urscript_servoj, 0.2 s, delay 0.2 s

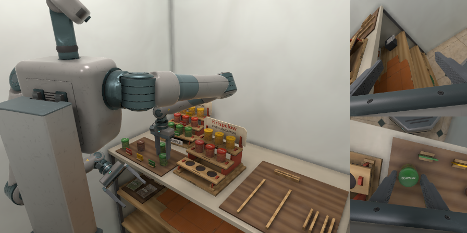R joints 83 30 -119 119 -113 65 -68, 451 -128 952, 0 0 -100, 27 96 0, 58. L joints -24 2 -16 113 -121 84 -122, 209 -79 869, -15 -89 -44, -78 38 -50, 128. Torso joints 911. Base. Camera -537 -611 1629, 85 35 -38, 37 -93 -2
servoj([1.4465, 0.5277, -2.0789, 2.0840, -1.9743, 1.1407, -1.1935]) # right
rq_move(140) # right
servoj([-0.4212, 0.0315, -0.2846, 1.9654, -2.1145, 1.4663, -2.1358]) # left
rq_move(0) # left
set_torso([0.911])
set_base([0.000, 0.000, 0.0000])

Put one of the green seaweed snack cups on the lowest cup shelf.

servoj([1.4417, 0.5302, -2.0799, 2.0800, -1.9762, 1.1345, -1.1980]) # right
servoj([-0.4213, 0.0315, -0.2845, 1.9646, -2.1141, 1.4660, -2.1365]) # left
set_base([0.000, 0.000, -0.0002])
